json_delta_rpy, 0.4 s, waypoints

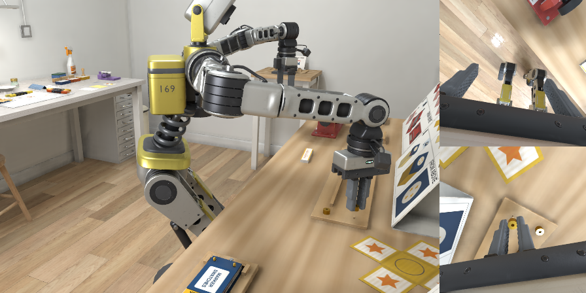R 317 -538 45, 0 0 -100, -99 -14 0, 15. L 375 150 167, 0 0 -100, 0 -100 0, 110. Base. Camera -98 -1232 435, 15 93 -33, 99 -16 1

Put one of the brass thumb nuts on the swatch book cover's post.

{"right": {"position": {"x": -2.2, "y": -0.6, "z": 15.2}, "grip": 0.07}}
